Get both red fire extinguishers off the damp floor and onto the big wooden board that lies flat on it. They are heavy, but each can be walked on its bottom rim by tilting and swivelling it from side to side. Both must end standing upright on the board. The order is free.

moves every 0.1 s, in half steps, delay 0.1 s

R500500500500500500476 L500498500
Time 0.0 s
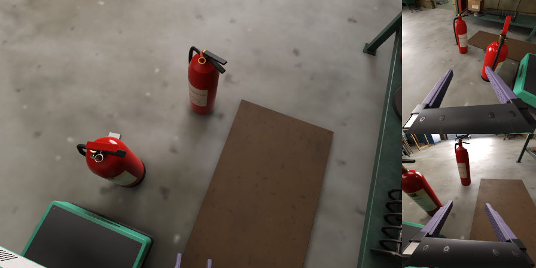C571 R501701217509545589597518481080e425670149 L343675329584550520525495403080e294640243

R499498509500494500500
R499496526499486498500
R498492544500476496500
R494488556500470496500
R490484562500466496500
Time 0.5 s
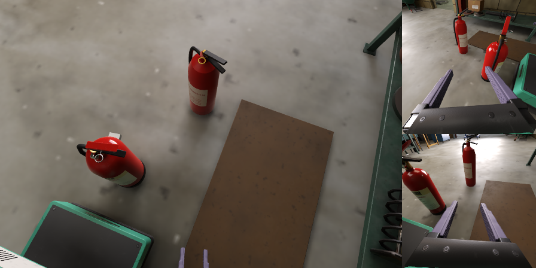C571 R500700224499545589599516493056e431671148 L343675329584550520525495403080e294640243

R486482563500466494500
R482480565500466494500
R480478566500464494500
R478478564500464496500
R475478563500466496500
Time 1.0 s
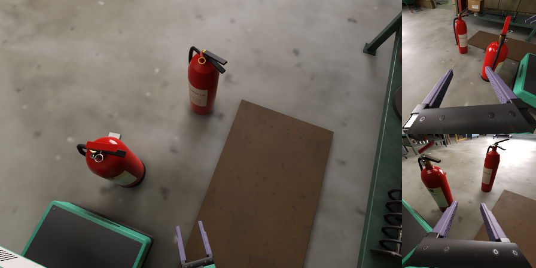C571 R496695241473546584596511525056e451675149 L343675329584550520525495403080e294640243

R471476563500466494500
R468474562500464494500
R465474563500464496500
R465474563500466496500
R461472560500466494500
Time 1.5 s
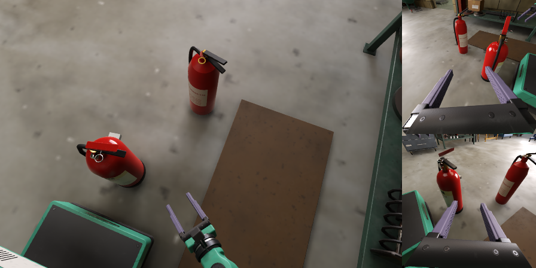C571 R487689259449548571583507555056e472675160 L343675329584550520525495403080e294640243

R459472559502466493500e557492570
R456474558502466495500
R454474559502466495500
R451476556500466496500
R448478555500466496500
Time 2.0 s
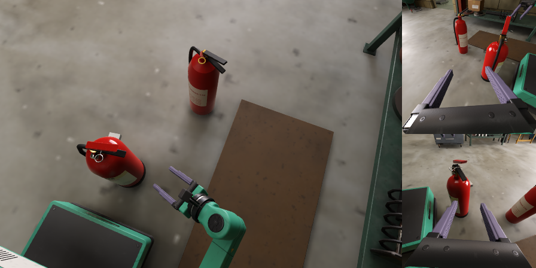C571 R475682274431552551561503579056e488672178 L343675329584550520526495403080e294639243

R448480553502466495500
R444484550502464495500
R440490545502464495500
R438496539502466495500
R445502530502470495500 L501498497
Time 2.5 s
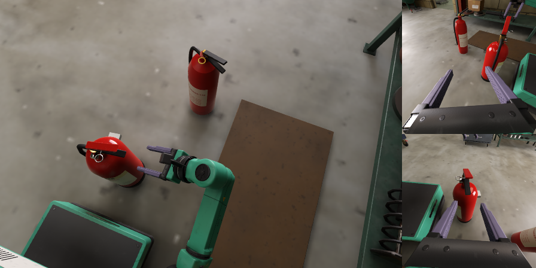C571 R461679287421555526532501595056e491668203 L343675329584550520526495403080e294640243

R456506519500476496500
R472506511501486497500
hold
hold
R499498498500500500500
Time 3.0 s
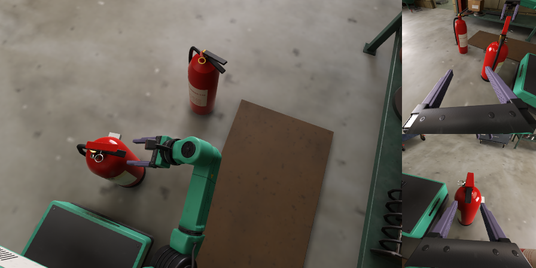C571 R453680291419557514518500598056e488666215 L343675329584550520525495403080e294640243

hold
hold
R502500499
R494504500
R467522502
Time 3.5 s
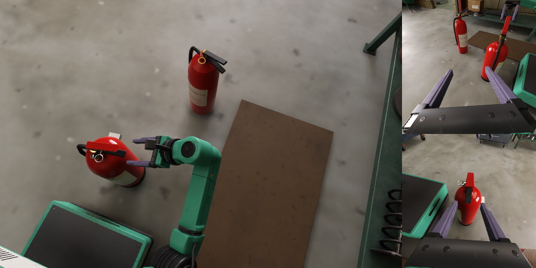C571 R453681291419557514517500598056e488666215 L343675329584550520525495403080e294640243

R439540504500502500500e473530496
R428548509e467534498
R430548512
R446538510
R464524506
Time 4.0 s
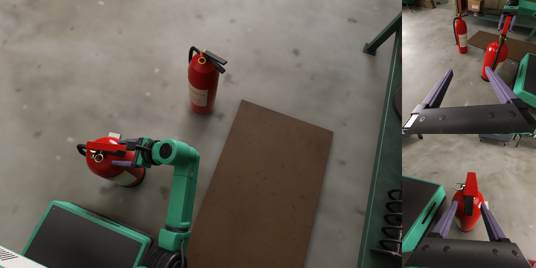C571 R437692294419557515518500598056e482672215 L343675329584550519525495403080e294640243

R481510501
hold
hold
R502500499500500500460
R502500499500500500460
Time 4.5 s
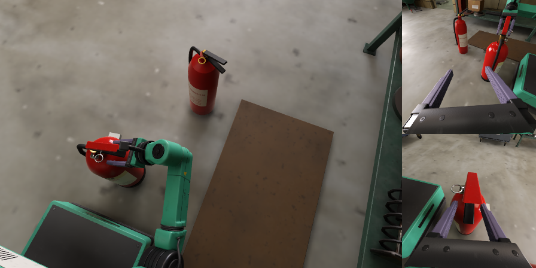C571 R433694294419557515518500598056e480674215 L343675329584550520525495403080e294640243

R500498500500500500460
R501498497500500500478
hold
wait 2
R499498492502500499500
R498496462510506498500
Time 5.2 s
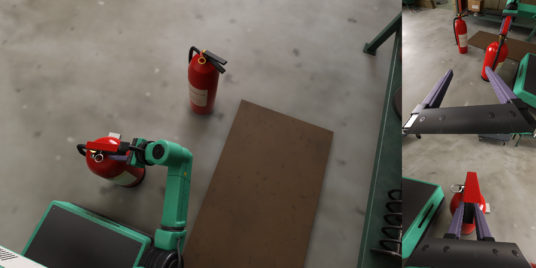C571 R433694294420557515519500598022e480674214 L343675329584550520525495403080e294640243

R494492429516514498500
R494494419517518500500
R498496430511522502500e498512385
R504500445507526502500
R506500455505526502500
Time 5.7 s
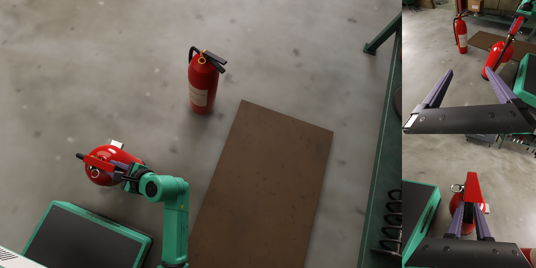C571 R433693281425555536537489592022e482678189 L343675329585550519525495403080e294640243

R508500467503524503500
R510500477501526504500
R510500481500528504500
R511500483500528504500
R510500492499526503500
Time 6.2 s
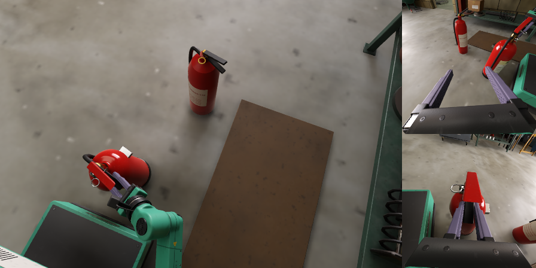C571 R436694273437551558561488578022e478676168 L343675329585550519525495403080e294640243

R511500502495526504500
R513500512493526505500
R517500521491528505500e486512508
R516500541486524503500e497524542
R518500557483516505500e513530577
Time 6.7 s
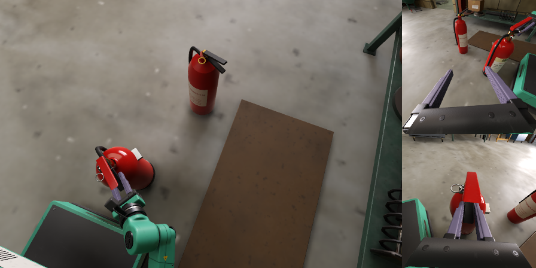C571 R439694275453552571581494558022e473676162 L343675329584550520526495403080e294640243

R526496567483500507500e527520603
R534490566483484507500e535506613
R546490562486478508500e533494607
R546494553490476506500e526486593
R541496540493474505500e518482579
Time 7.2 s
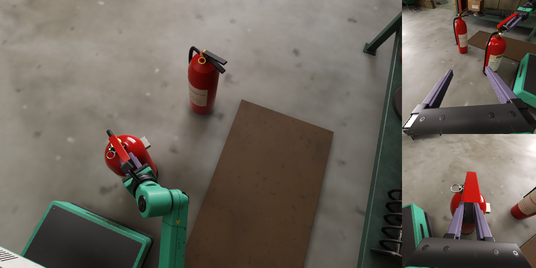C571 R447693291447561559578508562022e480680188 L343675329584550520526495403080e294640243

R538498530495474504500
R534500521497474503500
R528500513499472503500
R524500501503472501500
R520502490504474500500
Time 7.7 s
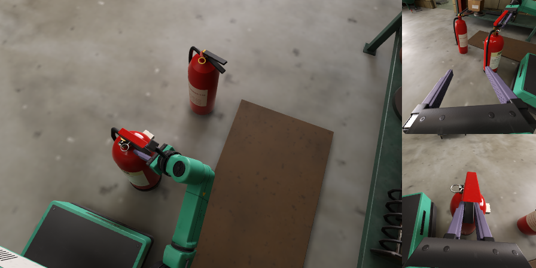C571 R455692298430560539557513581022e484674206 L343675329584550520526495403080e294640243

R516502481508474499500
R513502473510474498500
R507504457514478497500
R498506441517484495500
R489502427519498495500e497526409
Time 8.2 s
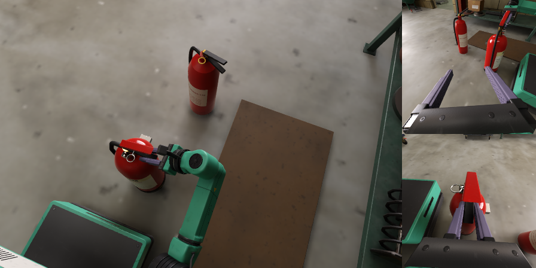C571 R459693291422557525534505594022e486672208 L343675329584550520525495403080e294640243

R485494422517514495500e488526382
R484494420516520496500e478518373
R489496429513522499500e471508387
R497500443509526501500
R500500455505526502500
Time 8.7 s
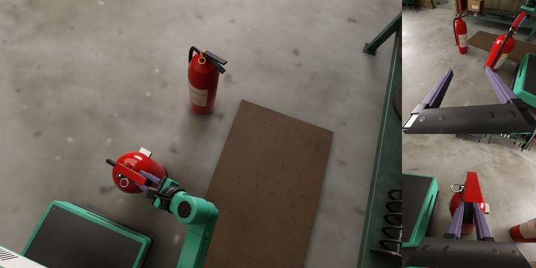C571 R457693273430555545547488587022e481677178 L343675329585550519525495403080e294640243

R504500466503528503500
R508500476501528504500
R507500480500528504500
R505500481501528504500
R505500481501530504500
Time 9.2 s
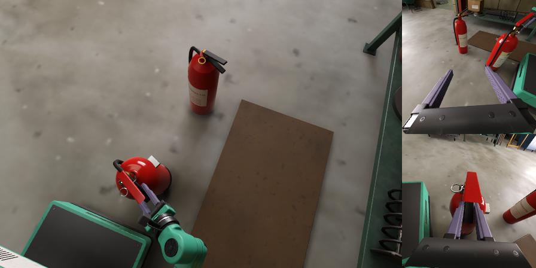C571 R458694265445552566571487569022e468676159 L343675329584550519525495403080e294640243

R506500483501530504500
R509500490500528504500
R513500499498528505500
R515498511494530507500e471504498
R517500521492530507500
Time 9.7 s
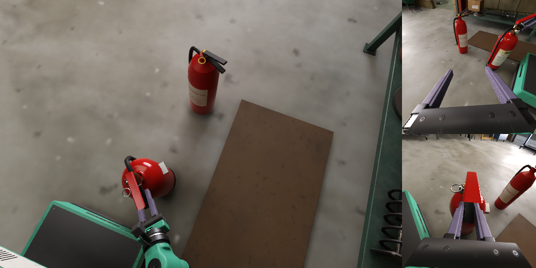C571 R460694263465550579589491545022e454674149 L343675329584550520525495403080e294640243

R522500539488524507500
R522502551485516506500
R516500537491508504500
R506500510
hold
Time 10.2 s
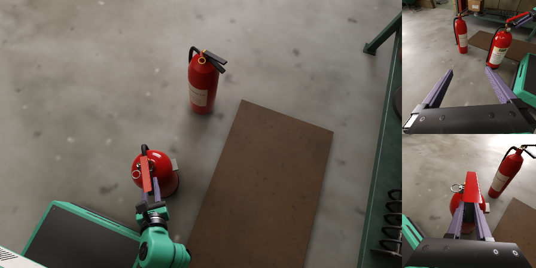C571 R465694273479558579597500526022e459680159 L343675329584550520526495403080e294640243

hold
R525494525493492505500
R547488550487482510500
R560488556485476510500
R558492544490474508500
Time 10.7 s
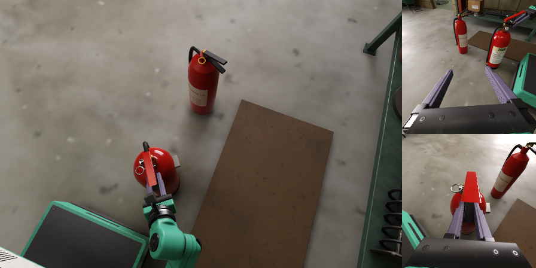C571 R469693277470560574594505534022e469681168 L343675329584550520525495403080e294640243

R550496530493472505500e556486577
R543496522495470504500
R536498514497470503500
R533498507501470502500
R527500498503470501500
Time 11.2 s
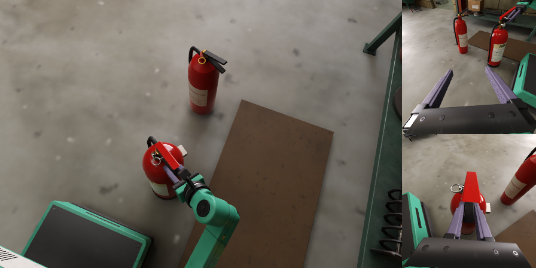C571 R481692284447562558579513560022e484677187 L343675329584550520526495403080e294640243

R522500491504470500500
R516502481508472499500
R512502470510472498500
R502506454513476495500
R492506441517484493500
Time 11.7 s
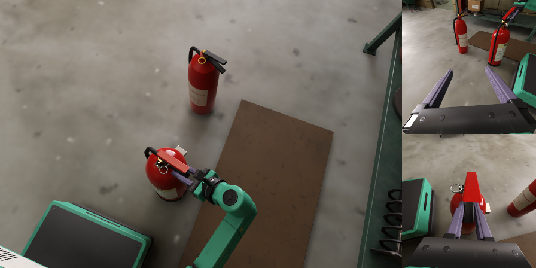C571 R486693280431558543558508581022e489672194 L343675329584550520525495403080e294640243

R482502427519498493500e470522417
R481494424517512493500e448526400
R480496422516520496500
R488498430513526499500
R497500443510530503500
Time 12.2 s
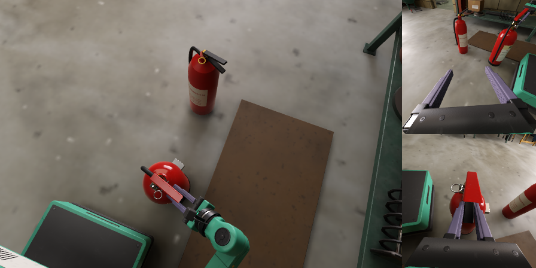C571 R482693262438555556562490578022e479677172 L343675329585550520525495403080e294640243

R502502456506530504500
R505500470502530506500
R507500478500530506500
R508500482500532506500
R510500481500532506500
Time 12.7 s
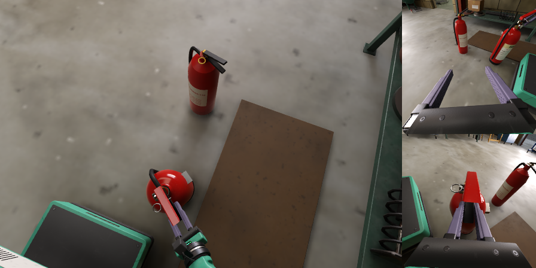C571 R483694252458550576583489554022e459679157 L343675329584550519525495403080e294640243

R508500482502532506500
R507500484502530506500
R509498495500532506500
R512498504498532507500e453500506
R517496515495534508500
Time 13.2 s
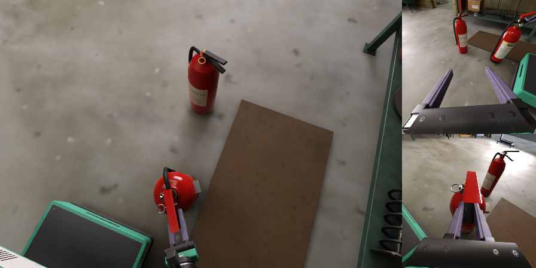C571 R486694249482548586597493524022e442678153 L343675329584550520526495403080e294640243

R517496528492532507500
R516498547487524505500
R516498558485516506500
R513500540491508504500
hold
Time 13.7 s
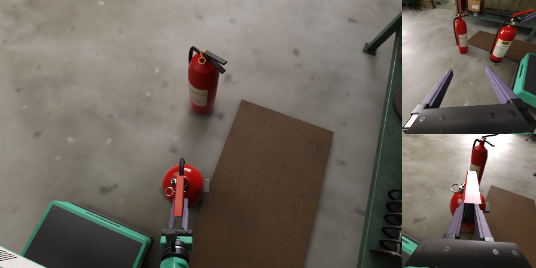C571 R490694259502557582600500497022e443681158 L343675329584550520526495403080e294640243

R500500496
hold
R503498501
R509494522494498502500e536514527
R519488548487498505500e577520556
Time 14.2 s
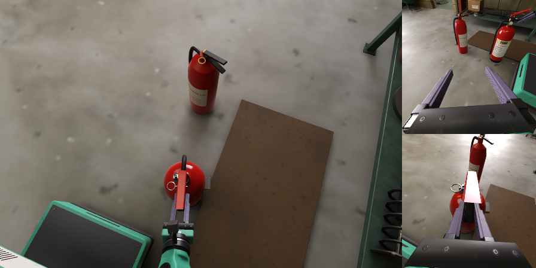C571 R491694261503558582600500497022e446682160 L343675329584550519525495403080e294640243

R527484575481496507500e610516584
R531482591479494506500e620502604
R527486597478492504500e611486614
R520490595477490502500e587474614
R506494592478482500500e567466611
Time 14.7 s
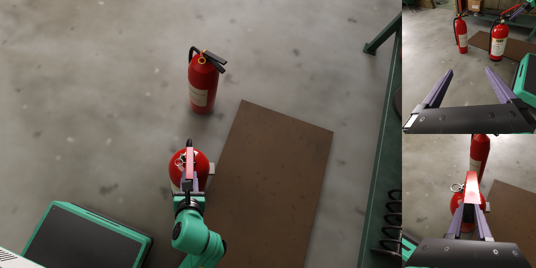C571 R497691280496572569600505500022e472684182 L343675329584550520526495403080e294640243

R494496584482474498500e546460602
R485498566488470496500
R479498545492468497500
R478498526497466497500
R480498514499466498500
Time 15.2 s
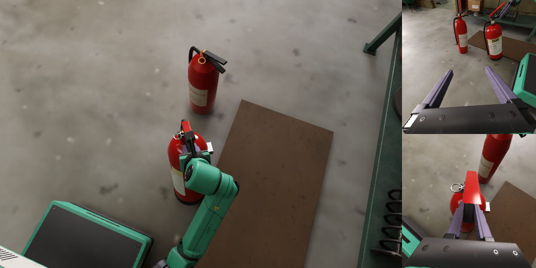C571 R495690300484583553597505522022e484674207 L343675329584550520526495403080e294640243

R482496503502466499500
R484496493504466499500
R488496479506464500500
R491496467509466501500e503504486
R493496449513468499500e500514466
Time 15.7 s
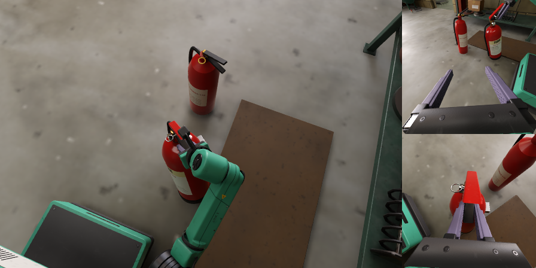C571 R491690300468583546585503553022e486670210 L343675329584550519525495403080e294640243

R495496433517472500500e499522442
R501498414522478500500e492526419
R508500409522484502500e486526413
R525502432517490506500e493512443
R543500462509494512500e508496482
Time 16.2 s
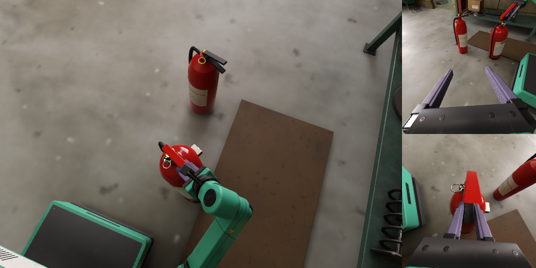C571 R491690281457574551571492570022e484676193 L343675329584550519525495403080e294640243

R563496473507498517500e526478494
R574490469505500519500e535468495
R589492463508504520500e535466497
R587496460507508519500e536464493 L501496497
R573498446510514515500e518480469 L501498497
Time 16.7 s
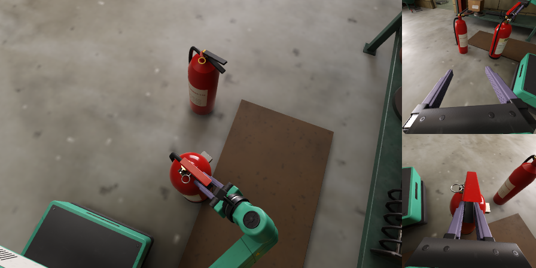C571 R506689272443561555568498573022e490671191 L343675329584550520526495403080e294640243

R553500437513520510500 L499498498
R532502440511524506500
R522502451508530503500
R513502461505532502500 L500498500
R505500468503532501500
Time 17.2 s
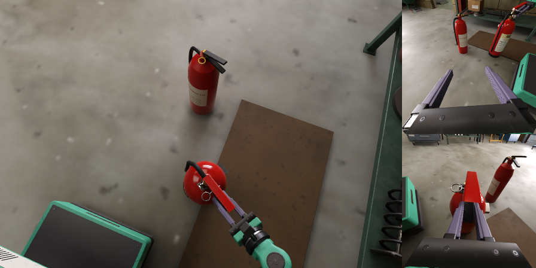C571 R518689259450548572582498558022e487673179 L343675329584550520525495403080e294640243

R498498479501532502500
R495498487500532500500
R492498490500530500500
R490498491500530500500
R490496491500532500500e438520483
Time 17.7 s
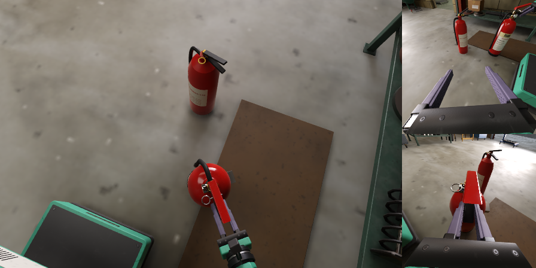C571 R517690255474547585595498530022e473680170 L343675329584550520525495403080e294640243

R491496493500532500500
R491496493499532498500
R490496495499530498500
R493496503499530498500
R496496512496532500500
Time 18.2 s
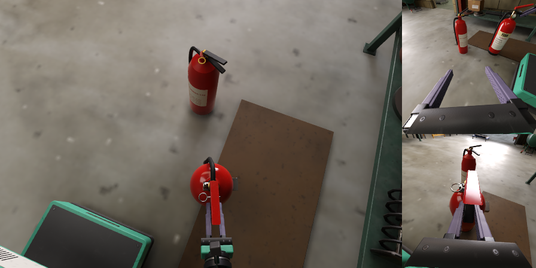C571 R514690254501547588600498500022e456684166 L343675329584550520525495403080e294640243

R502496521492532501500
R508496531490530502500e493510522
R520496546487524505500
R527498552485520506500
R521500533491512504500
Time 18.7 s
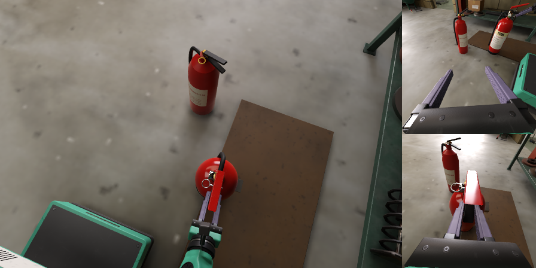C571 R516689263524555580596500472022e453686170 L343675329584550520526495403080e294640243

R511500506
hold
hold
R529494531491494505500
R552488561483482511500
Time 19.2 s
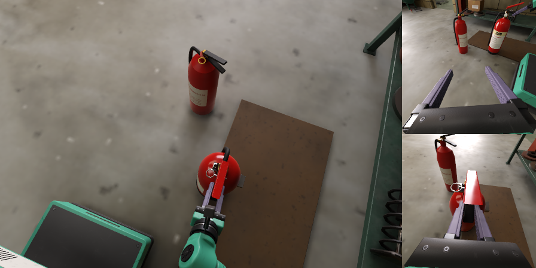C571 R518689268525559577595501468022e459686175 L343675329584550519525495403080e294640243

R569486550485476510500e613462574
R566492526491476510500e579460555
R556496511496474506500e562458538
R550498502497472503500e553458531
R541500495501472502500
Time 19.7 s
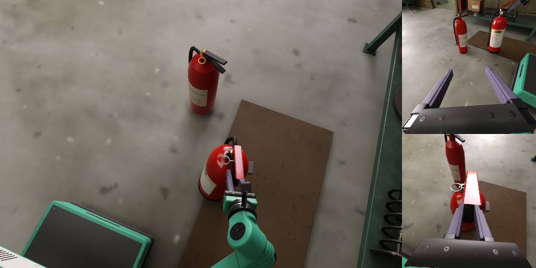C571 R531686278498568573599508494022e484677190 L343675329584550520525495403080e294640243

R535500491502474499500
R528502485504472499500
R522502481503472497500
R515504473507474495500
R507504463510474492500
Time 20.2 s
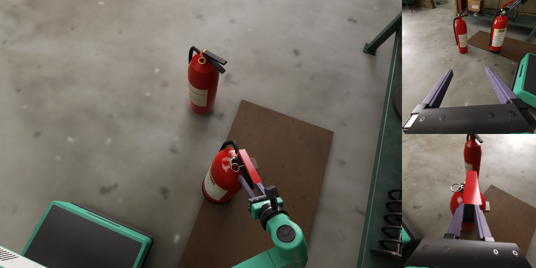C571 R539687274473566570596510527022e495665196 L343675329584550520525495403080e294640243

R494508451513478489500
R480510443514486486500
R466506436516502485500e446564437
R459498434516518487500
R463498433514528492500
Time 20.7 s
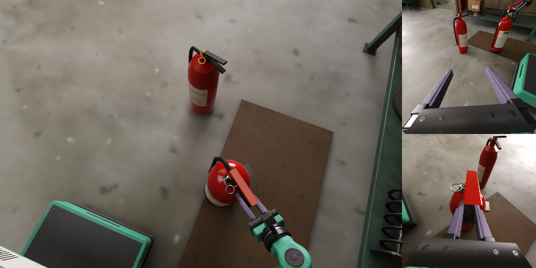C571 R535689262466560572589497545022e492669188 L343675329584550520526495403080e294640243

R468500440513526495500 L499498498
R477502453509528496500
R485502463506530500500
R492502473503530503500e440522489
R496502480501530504500e447518497
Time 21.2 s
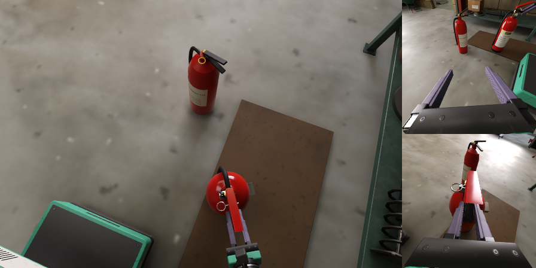C571 R529689248493552585598489515022e470683175 L343675329584550519525495403080e294640243

R496502484501530504500e450516498
R497502486501530504500e450512498
R499502486501530504500e449510503
R501502487501532504500
R506500493500532504500
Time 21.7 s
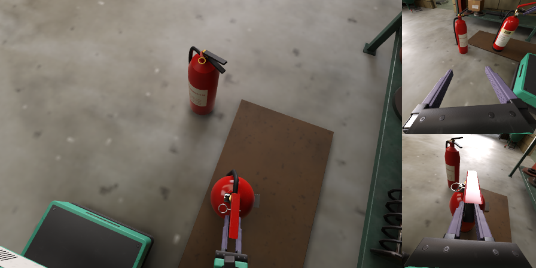C571 R529689244517550585598493484022e455687175 L343675329584550520526495403080e294640243

R511500502498530505500
R516500513495530508500
R522498524493530509500
R535500536489526511500e533504536
R541500544487518510500
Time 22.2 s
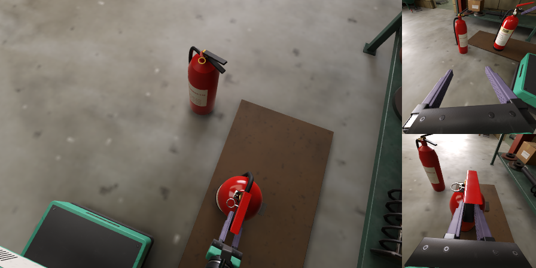C571 R532689247539554575589498455022e449689179 L343675329584550520526495403080e294640243

R527502530490510506500
hold
hold
hold
R506500500500502500500
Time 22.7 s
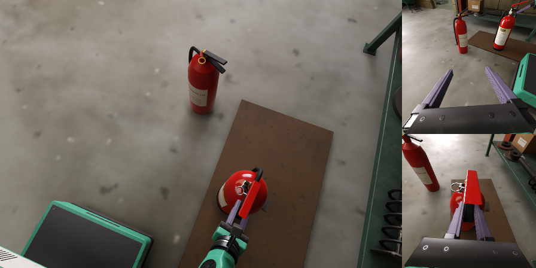C571 R537689254541561568586500448022e457689185 L343675329584550519525495403080e294640243

R506500500499500503534
R505500502
hold
R504500500
hold
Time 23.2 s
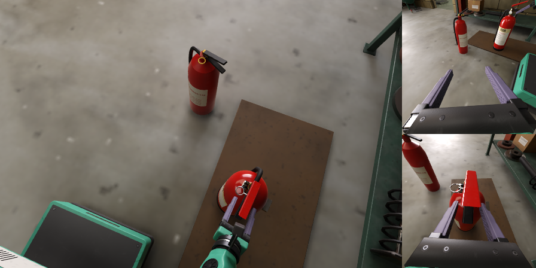C571 R538689254540562568586500449056e458689185 L343675329584550519525495403080e294640243

hold
R499496496 L501498497
R489484483
R480470465
R470456451
R468450446
